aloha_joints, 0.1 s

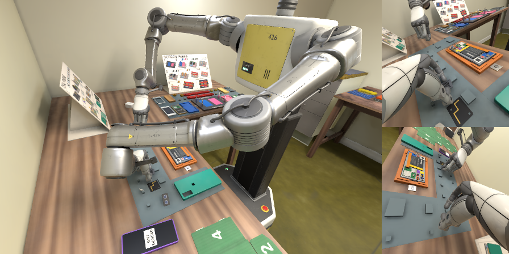R joints 77 69 -123 108 1 0 74, 546 -241 52, 0 0 -100, 50 87 0, 4, tips 17 36 122, 18 66 124, 7 47 79, -11 43 71. L joints 66 21 -73 51 121 -75 -69, 612 26 8, -34 3 -94, 25 96 -7, 8, tips 17 -33 122, 18 -68 124, 7 -47 79, -11 -44 70. Torso joints 736. Base. Camera 744 495 528, -45 -71 -54, -86 50 7
[1.154, 0.359, -1.267, 0.886, 2.108, -1.316, -1.204, 0.08, 0.017, -0.033, 0.122, 0.018, -0.068, 0.124, 0.007, -0.047, 0.079, -0.011, -0.044, 0.070, 1.344, 1.200, -2.155, 1.885, 0.011, -0.004, 1.298, 0.04, 0.017, 0.036, 0.122, 0.018, 0.066, 0.124, 0.007, 0.047, 0.079, -0.011, 0.043, 0.071, 0.736, 0.000, 0.000, 0.000]

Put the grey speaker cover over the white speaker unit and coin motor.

[1.153, 0.358, -1.267, 0.885, 2.108, -1.316, -1.204, 0.06, 0.017, -0.034, 0.122, 0.018, -0.066, 0.123, 0.007, -0.047, 0.076, -0.011, -0.044, 0.068, 1.344, 1.200, -2.155, 1.885, 0.011, -0.004, 1.298, 0.04, 0.018, 0.035, 0.122, 0.018, 0.066, 0.123, 0.007, 0.047, 0.079, -0.011, 0.043, 0.071, 0.736, 0.000, 0.000, 0.000]
